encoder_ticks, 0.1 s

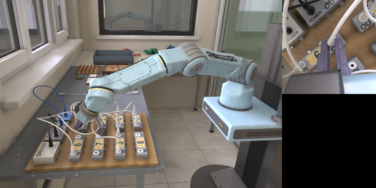R joints -36 70 -33 48 -11 51 42, 795 233 81, 51 -28 -81, -47 -88 1, 10. Torso joints 469. Camera 641 968 500, -10 -92 -37, -99 10 2
1640,2850,1669,2599,1924,2626,2527,10,469

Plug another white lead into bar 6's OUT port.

1641,2850,1669,2598,1924,2626,2527,1,469
